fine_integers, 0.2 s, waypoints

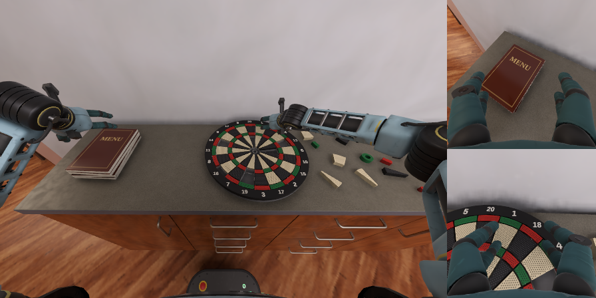R 704 -228 82, 73 4 -68, 5 -100 0, 71, tips 19 -43 131, 19 43 131, -19 43 131, -19 -43 131. L 510 435 218, 61 35 -71, 50 -87 0, 112, tips 19 66 131, 19 -66 131, -19 -66 131, -19 66 131. Base. Head 0 47. Camera 133 0 522, 68 0 -73, 0 -100 0
70448,-22801,8183,-28604,-722,-12430,7051,1857,-4326,13124,1857,4345,13130,-1857,4319,13119,-1857,-4314,13129,50963,43467,21802,-26428,-7088,-10963,11170,1857,6608,13105,1857,-6613,13102,-1857,-6613,13102,-1857,6612,13102,0,0,0,3,8211

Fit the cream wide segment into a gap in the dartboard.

70823,-29949,8189,-28570,-1212,-12100,7137,1857,-4353,13122,1857,4408,13125,-1857,4380,13115,-1857,-4374,13125,50977,43482,21781,-26421,-7088,-10952,11170,1857,6612,13103,1857,-6616,13100,-1857,-6616,13100,-1857,6616,13100,-4,1,0,-3,8211
